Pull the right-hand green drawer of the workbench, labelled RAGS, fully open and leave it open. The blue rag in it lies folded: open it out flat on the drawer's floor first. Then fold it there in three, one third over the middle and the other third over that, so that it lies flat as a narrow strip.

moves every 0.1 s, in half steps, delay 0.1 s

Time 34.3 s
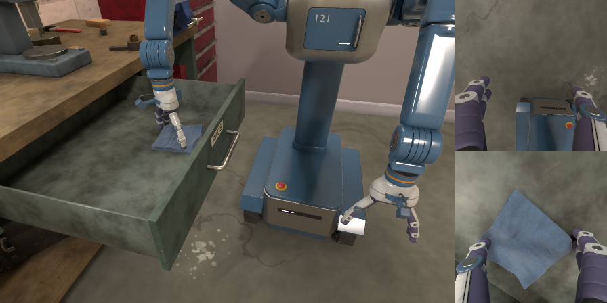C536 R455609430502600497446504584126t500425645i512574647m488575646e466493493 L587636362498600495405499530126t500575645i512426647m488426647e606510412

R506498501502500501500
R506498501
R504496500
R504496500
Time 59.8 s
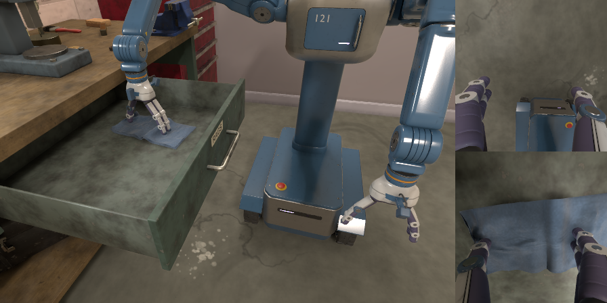C536 R432609447499600500589501454126t500425646i512574647m488574647e455508516 L587636362498600495405499530126t500575645i512426647m488426647e606510412

R502482514
R502468514m500499500
R502462514i500500499
R502466514501500498500i500501499m500501499
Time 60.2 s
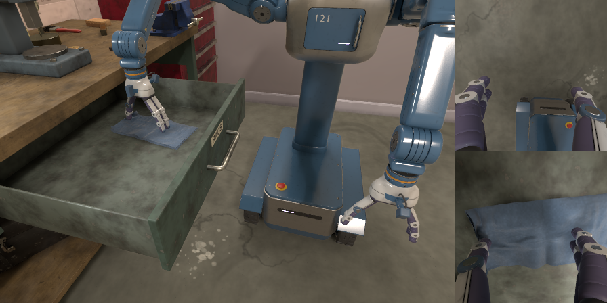C536 R432606447498600500589502454126t500425646i512573647m488573647e455508518 L587636362498600495405499530126t500575645i512426647m488426647e606510412

R503476512
hold
hold
hold
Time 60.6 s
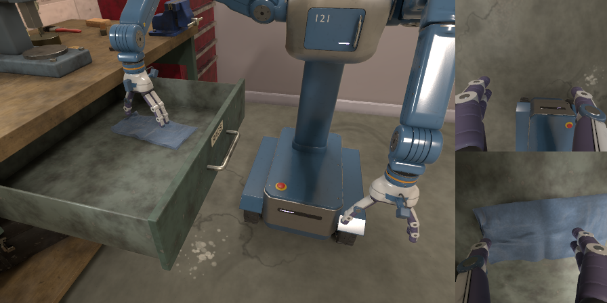C536 R432602447499600501589501454126t500425646i512573646m488574647e455508519 L587636362498600495405499530126t500575645i512426647m488426647e606510412

R510496511t500512500i500488500m500488500
R517498506501498498500
R522498504501496498500t500510499i500489500m500489500
R521498503499496497500t500506499m500496500
R521500503499496497500t500501500i500499500m500501500
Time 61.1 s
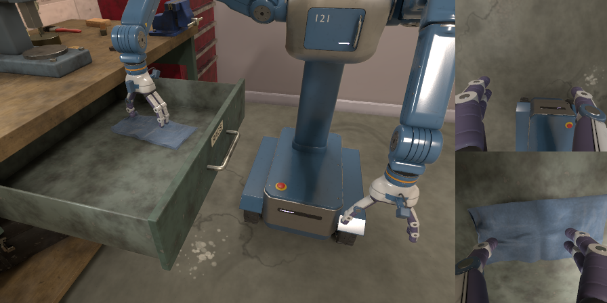C536 R434603446500600501589501455107t500437646i512561647m488561647e456506517 L587636362498600495405499530126t500575645i512426647m488426647e606510412

R518502504t500505502i500492501m500493501
R513510506500498500500t500500499i500498500m500497500
R505520509t500503500i500497500m500497500
R503526512t500517501i500487501m500488501
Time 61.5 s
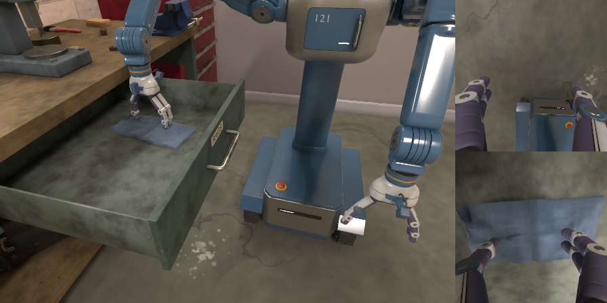C536 R437604444500600500590500457098t500441647i512556647m488557647e457504514 L587636362498600495405499530126t500575645i512426647m488426647e606510412

R500524513t500503500i500498500m500498500
R503514512t500496499i500505499m500504499
hold
Rt500493499i500507499m500506499
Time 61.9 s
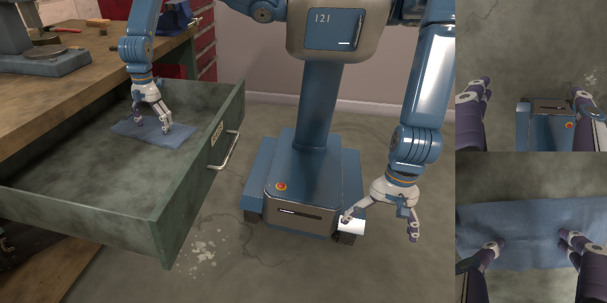C536 R437609444500600500591500458090t500446646i512552647m488554647e457505512 L587636362498600495405499530126t500575645i512426647m488426647e606510412

Ri500505499
Rt500497499i500505500
R503498512500498500500t500497499m500502500
R507498510500490500500
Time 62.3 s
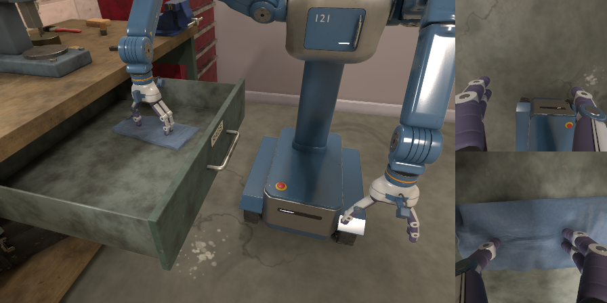C536 R437609444500600500591500457100t500441645i512558646m488558646e457505512 L587636362498600495405499530126t500575645i512426647m488426647e606510412

R511498505500478500500
R516498503500468500500
R519498502502462501500t500500501i500500499
R520498500502462501500m500499500
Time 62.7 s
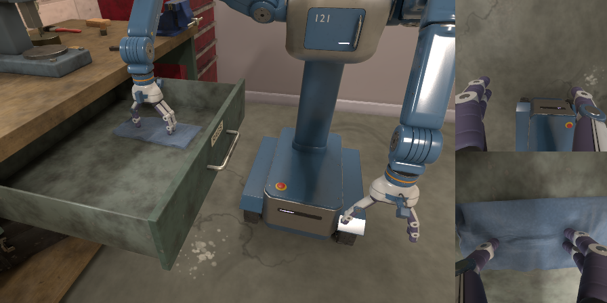C536 R439610442501600500596499474104t500439645i512560647m488560646e457503509 L587636362498600495405499530126t500575645i512426647m488426647e606510412

R520498500500460500500t500501500
R520498500500460500500i500499500m500499500
R520498500500460500500t500502500i500499501m500499500
R520498500501462498500
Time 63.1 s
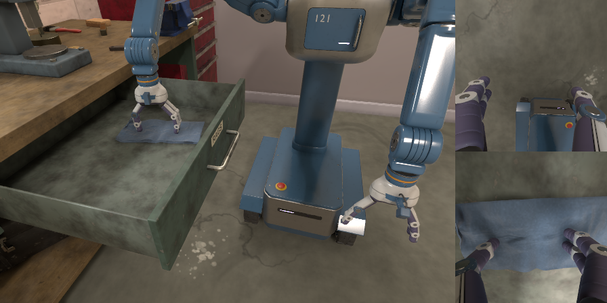C536 R443609440500600500600500501102t500439645i512559646m488559646e459500505 L587636362498600495405499530126t500575645i512426647m488426647e606510412

R520500500501460498500t500502500
R518498499502460501500i500499500
R520498500500460500500m500499500
R518500499500460500500i500499500
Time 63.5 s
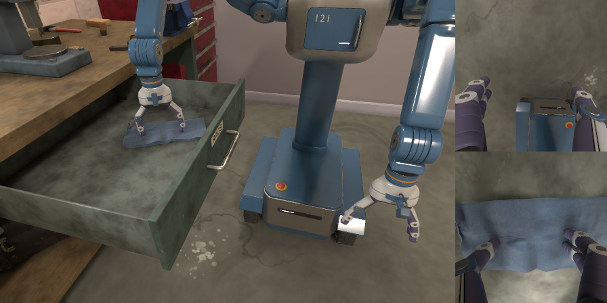C536 R446609438501600501597499525101t500441645i512559647m488559646e461498502 L587636362498600495405499530126t500575645i512426647m488426647e606510412

R518500499500460500500t500501501m500499501
R521498498500460500500
R521500498500460500500
R518500499500460500500
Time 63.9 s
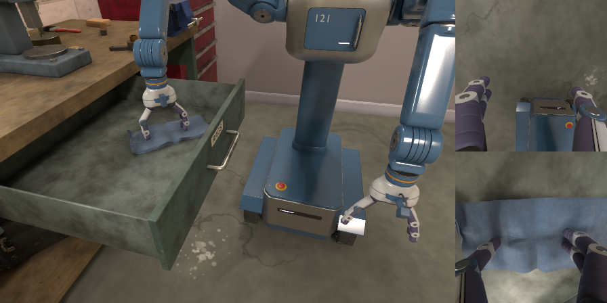C536 R450609436500600501584499554099t500441646i512558646m488558647e463495497 L587636362498600495405499530126t500575645i512426647m488426647e606510412

R518500499500460500500
R518500499500460500500
R518500499500462500500
R519500498500460500500t500499500
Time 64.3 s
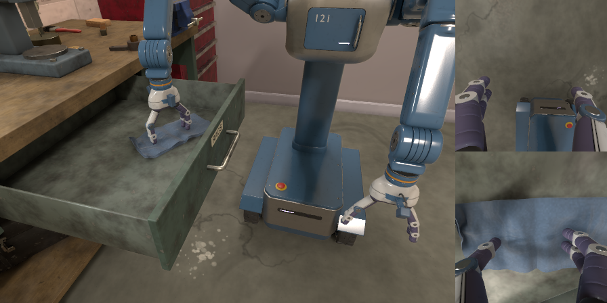C536 R453609434500600501566499575099t500441646i512558646m488558647e466493493 L587636362498600495405499530126t500575645i512426647m488426647e606510412

R519500498500460500500
R519500498500460500500
R519502498500460500500
R516502499500466500500
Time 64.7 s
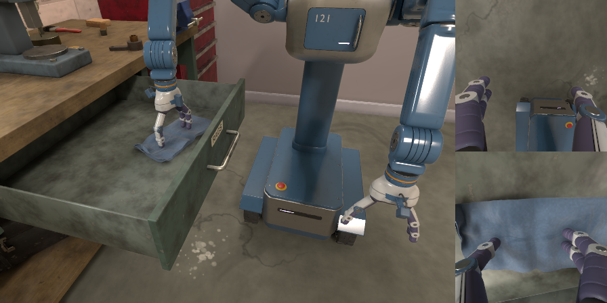C536 R457609431500600501542499591100t500441646i512558646m488558647e469491489 L587636362498600495405499530126t500575645i512426647m488426647e606510412

R513500501500474500500t500501500
R506500505500484500500
Rm500500499
hold
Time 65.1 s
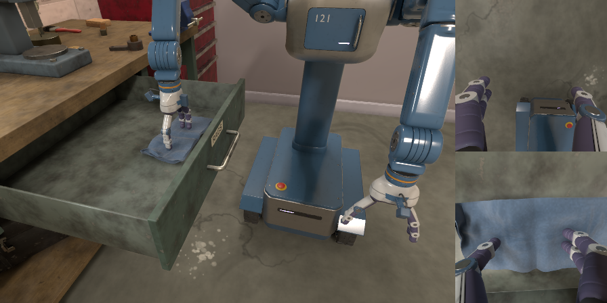C536 R459609430500600501527499596100t500441646i512558646m488558647e470490487 L587636362498600495405499530126t500575645i512426647m488426647e606510412

hold
R501480507500502500500
R501458507500506500500
R505448504500518500500m500500501
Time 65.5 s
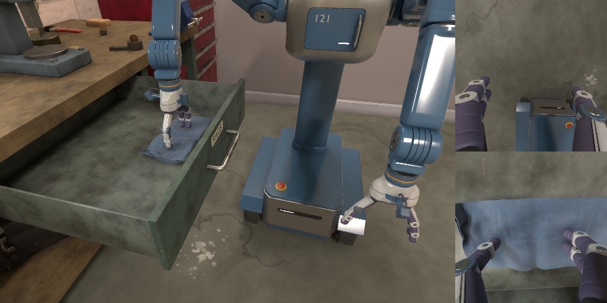C536 R459606430500600501529499596100t500441646i512558646m488558646e471489489 L587636362498600496405499530126t500575645i512426647m488426647e606510412

R508454502500530500500
R510464498500536500500
R511472496500538500500
R511476496500538500500
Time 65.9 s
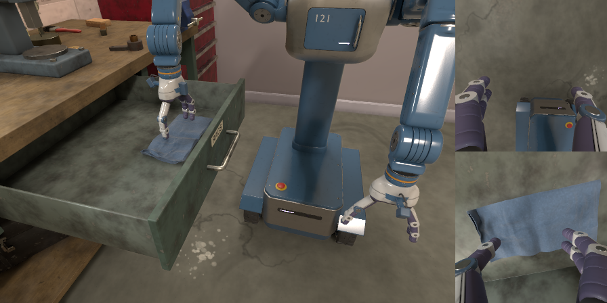C536 R461599428500600500547500588100t500441646i512558646m488558647e472485491 L587636362498600495405499530126t500575645i512426647m488426647e606510412

R510476498500538500500
R510476498500538500500
R510476498500540500500
R510476498500538500500
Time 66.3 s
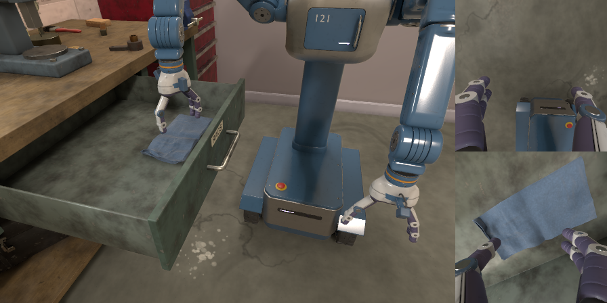C536 R463595426500600500569500572100t500441646i512558646m488558647e476482490 L587636362498600495405499530126t500575645i512426647m488426647e606510412

R510476498500538500500
R510478498500534500500
R507484499500526500500
R504490502500516500500
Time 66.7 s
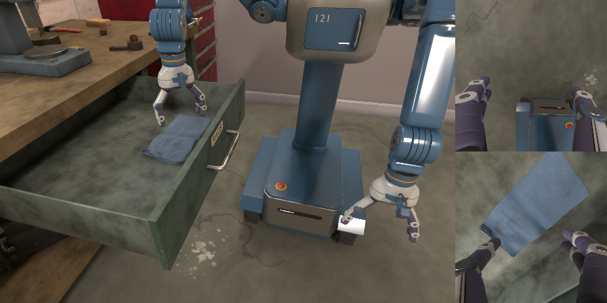C536 R465590424500600500586500551100t500441646i512558646m488558647e479479489 L587636362498600495405499530126t500575645i512426647m488426647e606510412

hold
hold
hold
R490504508500488500500t500511500i500488500m500489500
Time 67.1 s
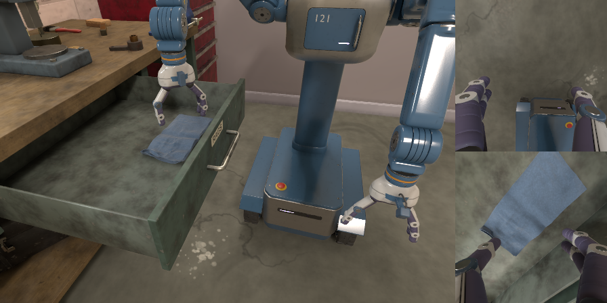C536 R466590424500600500587500549100t500441646i512558646m488558647e480479489 L587636362498600495405499530126t500575645i512426647m488426647e606510412

R481510509500478500500t500512500
R473516510500470500500i500488500m500489500
R470518508499468502500t500505500i500489500m500489500
R470520508499466502500t500503500i500495500m500490500
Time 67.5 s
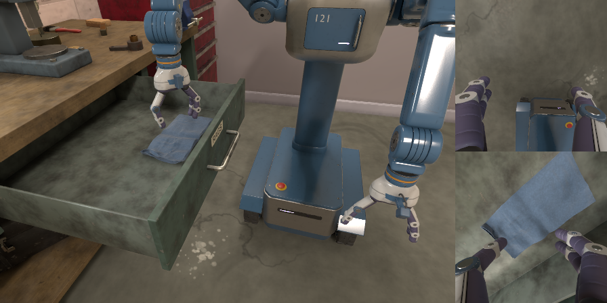C536 R461592424500600500578500562076t500452646i512545646m488546647e477481489 L587636362498600495405499530126t500575645i512426647m488426647e606510412

R470520508499464502500t500505500i500495500m500495500
R469520510499464502500t500507500i500497500m500497500
R469518510499466502500i500492499m500493499
R467518509500464500500i500498500m500499500
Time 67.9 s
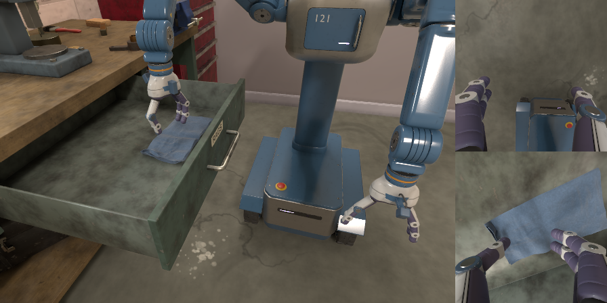C536 R455597425499600499560501580063t500458646i512539646m488539647e473485489 L587636362498600495405499530126t500575645i512426647m488426647e606510412

R469518510500464500500t500510498i500493499m500493499
R470520508499464502500t500501500i500502501m500502500
R472522509499468502500
R478526510499474502500
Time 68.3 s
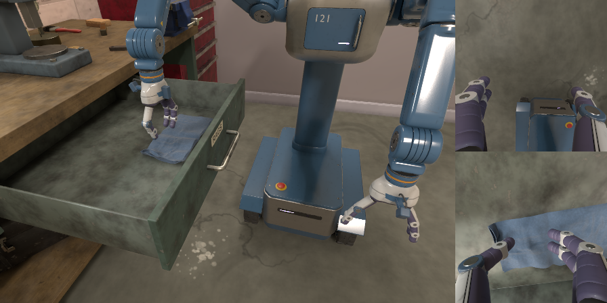C536 R448602425500600499535502594056t500463645i512536647m488536646e469491489 L587636362498600495405499530126t500575645i512426647m488426647e606510412

R485530509500484500500
R494530508500492500500
R498526508
R501514507
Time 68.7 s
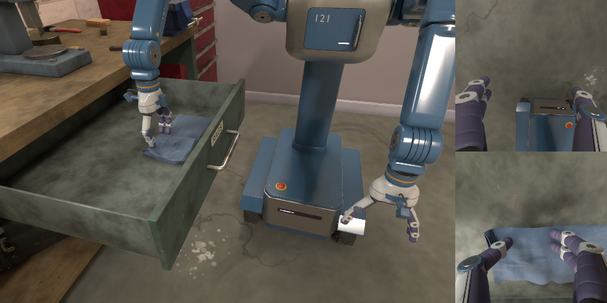C536 R446608425500600498527502596059t500461646i512538647m488538646e468494487 L587636362498600495405499530126t500575645i512426647m488426647e606510412

R501504507
hold
hold
R500502504t500488500i500513500m500513500
R499502502t500476500i500529499m500529499
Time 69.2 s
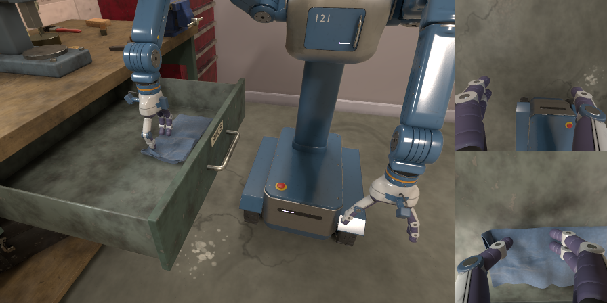C536 R446609425500600499527501596060t500461646i512538647m488538646e468495485 L587636362498600495405499530126t500575645i512426647m488426647e606510412

R500502500t500474500i500536497m500540496
R500502500t500472498i500538494m500537494
R498502499i500528493m500517497
R497498501t500490498i500511497m500497502
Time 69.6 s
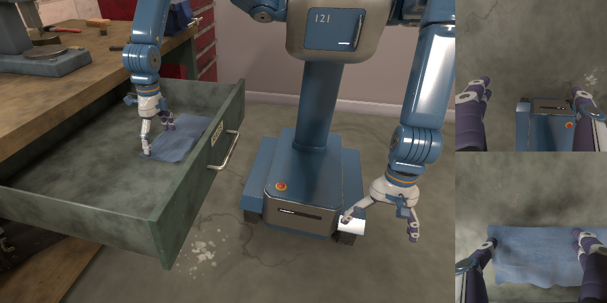C536 R445610424500600498527502596126t500430645i512581642m488580643e469495483 L587636362498600495405499530126t500575645i512426647m488426647e606510412

R499496502t500495498i500492503m500490504
R500496500502500501500i500485505m500490503
R498498499t500502501i500488504m500493502
R498498499t500507503i500495503m500496502
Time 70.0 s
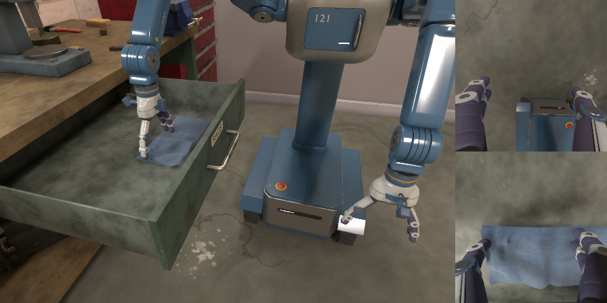C536 R445610422500600499527501596126t500426644i512572646m488571646e470495481 L587636362498600495405499530126t500575645i512426647m488426647e606510412

R498498499t500511503i500495502m500495502
R498498499t500513503i500493503m500492503
Rt500514503i500490503m500490503
R500500500t500510502
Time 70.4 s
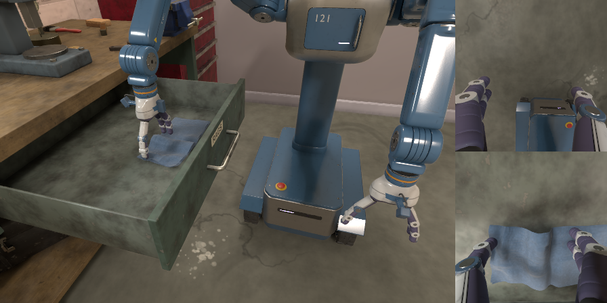C536 R445609421499600499527501596113t500437647i512568648m488567648e471496480 L587636362498600495405499530126t500575645i512426647m488426647e606510412

R498502499t500504501i500496501m500495501
R498504499t500499500i500499500m500499500
R497504501t500496498i500501499m500501499
R497504501
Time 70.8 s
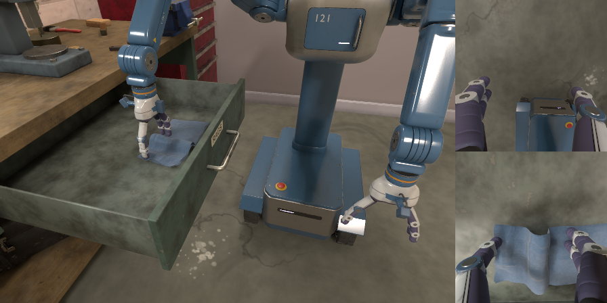C536 R444609419499600499527501596107t500441648i512565648m488565648e471496478 L587636362498600495405499530126t500575645i512426647m488426647e606510412

R499502502m500500499
Rt500498499
Ri500499500
hold
R501496507t500502500i500497500m500497500
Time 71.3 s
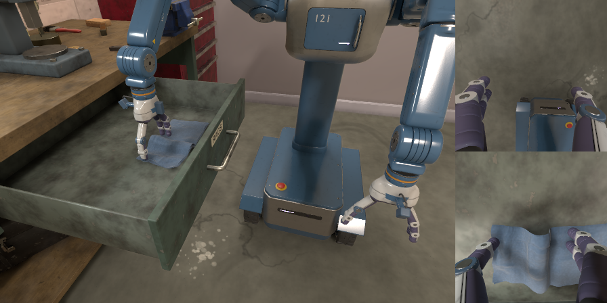C536 R444609419500600499527501596111t500438646i512567647m488566647e472496478 L587636362498600495405499530126t500575645i512426647m488426647e606510412

R501478507500504500500t500514502i500487502m500487502
R503458508500508500500t500529501i500477503m500477503
R514452508500518500500t500537497i500470501m500471501
R524462511500532500500t500529495i500476499m500476499
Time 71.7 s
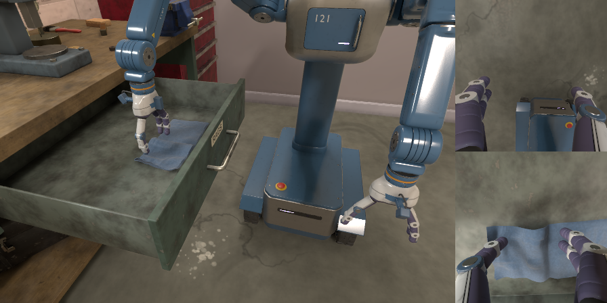C536 R445604419500600499530501595074t500459648i512550650m488549649e472494479 L587636362498600496405499530126t500575645i512426647m488426647e606510412

R528472511500540500500t500479498i500508497m500509497
R527480513500540500500t500473501i500514498m500515498
R527482513502540501500t500475500i500516498m500516498
R519488511502528501500
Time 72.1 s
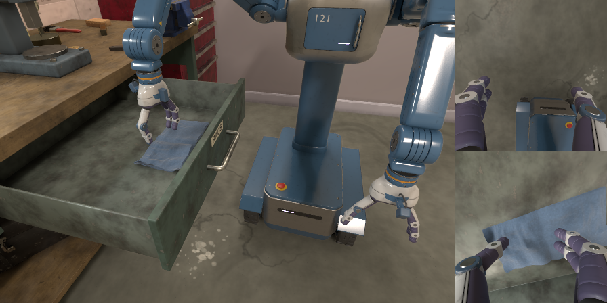C536 R451599420499600499557501582083t500449646i512549647m488550647e474488483 L587636362498600495405499530126t500575645i512426647m488426647e606510412

R509494509
hold
hold
R507500503500512500500t500515500i500488500m500488500
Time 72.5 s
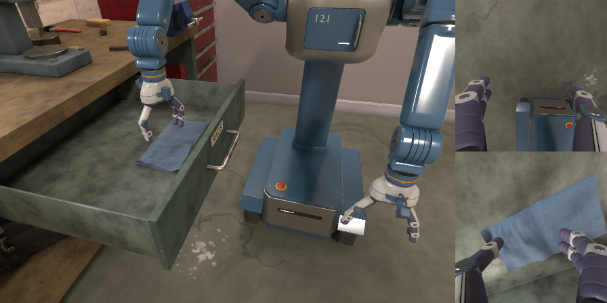C536 R452598420499600500561501579089t500446645i512553646m488553646e475487483 L587636362498600495405499530126t500575645i512426647m488426647e606510412

R513500501500524500500 L503498503
R515502500500534500500t500511500i500488500m500488500
R515502500500538500500i500488500m500488500
R517504501500540500500i500488500m500488500
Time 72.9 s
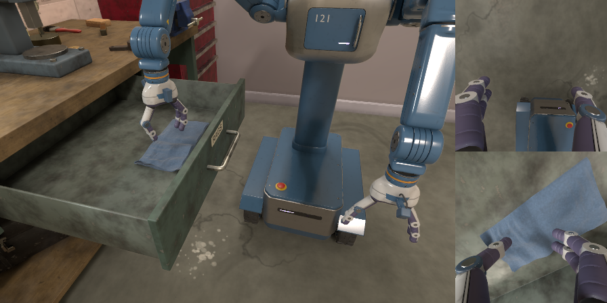C536 R455599419499600500577501564061t500460646i512539647m488538646e476487481 L588636362498600495405499530126t500575645i512426647m488426647e606510412

R517504501500540500500t500507500i500494500m500495500
R518502499500540500500t500510500i500495500m500495500
R518502499501540498500t500504499i500496499
R518502499501540498500t500514496i500486497m500486497
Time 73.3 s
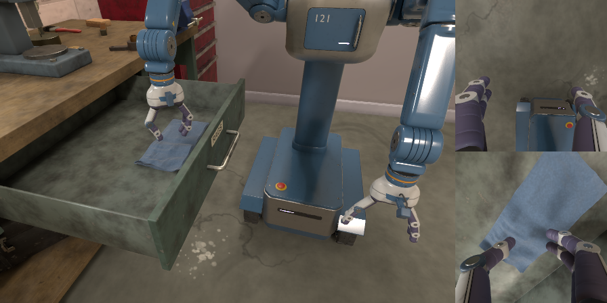C536 R458600418499600500590501543047t500467646i512531647m488531647e478486479 L588636362498600495405499530126t500575645i512426647m488426647e606510412

R515502500500540500500t500506499i500496499m500496499
R515502500500540500500t500514497i500492498m500491498
R518502499498540499500t500495502i500506502m500505502
R518502499498540499500
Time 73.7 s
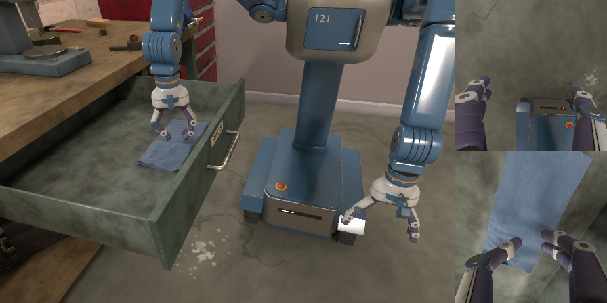C536 R462601416500600500599500516027t500478643i512522645m488522645e480486476 L588636362498600495405499530126t500575645i512426647m488426647e606510412

R516502499500538500500t500492502
R516506499501540498500m500503500
R516508499501540498500
R515516500500534500500
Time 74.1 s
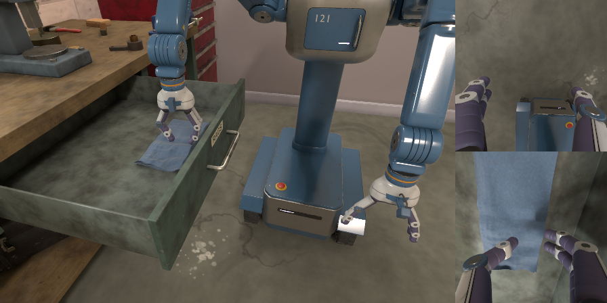C536 R465602415501600500599499487041t500470645i512529647m488528647e483486474 L588636362498600495405499530126t500575645i512426647m488426647e606510412

R510522502500526500500
R505526504500514500500
R502526505
R500518504
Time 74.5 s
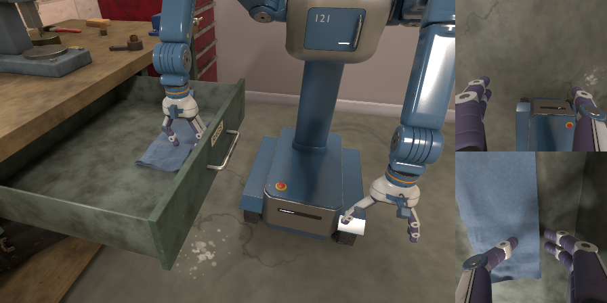C536 R467607414501600500596499472042t500470645i512529647m488529646e484488471 L588636362498600495405499530126t500575645i512426647m488426647e606510412

hold
hold
R499498506
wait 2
Rt500504500i500495500m500495500
hold
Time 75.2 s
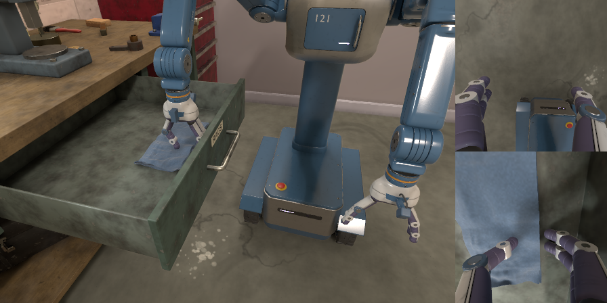C536 R467609414501600500596499473042t500470645i512529647m488529646e484489469 L588636362498600495405499530126t500575645i512426647m488426647e606510412

Rt500504500i500495500m500495500
Rt500504500i500495500m500495500
Rt500504500i500495500m500495500
Rt500504500i500495500m500495500
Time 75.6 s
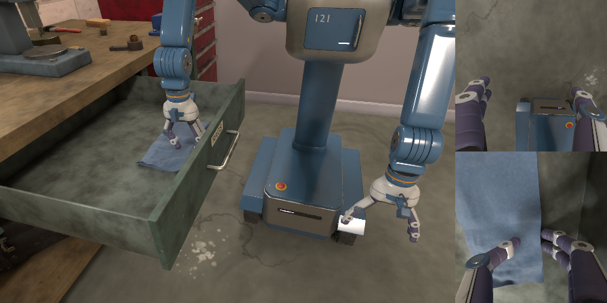C536 R467609414501600500596499473031t500475645i512523647m488523646e484489469 L588636362498600495405499530126t500575645i512426647m488426647e606510412

Rt500504500i500495500m500495500
Rt500504500i500494500m500495500
Rt500504500i500494500m500495500
Rt500504500i500494500m500495500
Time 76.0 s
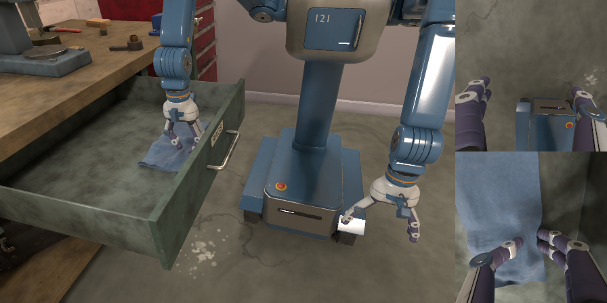C536 R467609414501600500596499473020t500480645i512517647m488517647e484489469 L588636362498600495405499530126t500575645i512426647m488426647e606510412

Rt500504500i500494500m500495500
Rt500504500i500494499m500495500
Rt500504500i500494499m500495500
Rt500504500i500494500m500495500
